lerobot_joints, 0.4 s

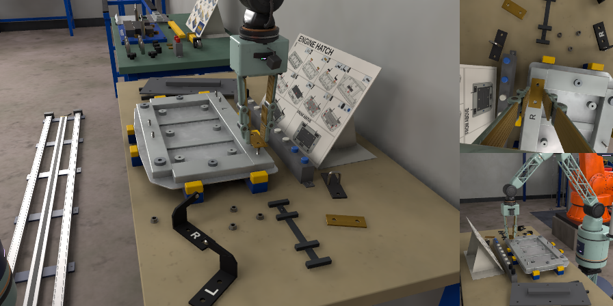R joints -2 35 102 0 44 -88, 790 31 110, 0 0 -100, -100 0 0, 35. Torso joints 22. Camera 468 -841 558, 24 84 -48, 96 -28 0
{"j1.pos": -2.3, "j2.pos": 34.7, "j3.pos": 101.9, "j4.pos": -0.1, "j5.pos": 43.6, "j6.pos": -87.7, "grip.pos": 20, "t1.pos": 21.6}

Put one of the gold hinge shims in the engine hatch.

{"j1.pos": -2.2, "j2.pos": 34.8, "j3.pos": 102.2, "j4.pos": 0.0, "j5.pos": 43.2, "j6.pos": -87.7, "grip.pos": 14, "t1.pos": 21.6}
